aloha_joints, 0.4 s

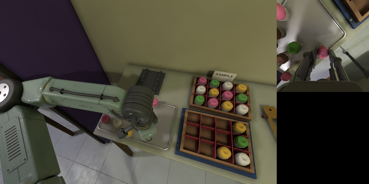R joints -57 99 78 141 -105 -90 -40, 516 -78 63, 0 0 -100, -71 -71 0, 37. Torso joints 617. Base. Camera 381 -157 584, 50 27 -82, 31 -94 -12
[-0.987, 1.730, 1.370, 2.455, -1.824, -1.576, -0.697, 0.31, 0.617, 0.000, 0.000, 0.000]

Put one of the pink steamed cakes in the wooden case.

[-0.817, 1.830, 1.269, 2.311, -1.962, -1.613, -0.754, 0.30, 0.617, 0.000, 0.000, 0.000]
